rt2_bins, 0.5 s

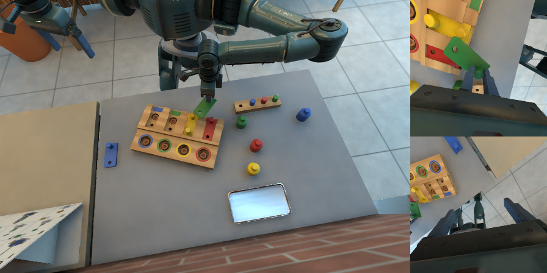R 364 -203 315, 0 0 -100, 0 -100 0, 110. L 287 204 116, -1 0 -100, -98 -19 1, 20. Base. Camera 694 323 728, -36 -13 -92, -28 96 -3

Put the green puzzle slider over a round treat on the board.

0 128 128 128 128 128 128 0 108 42 118 129 129 190 230 128 128 128
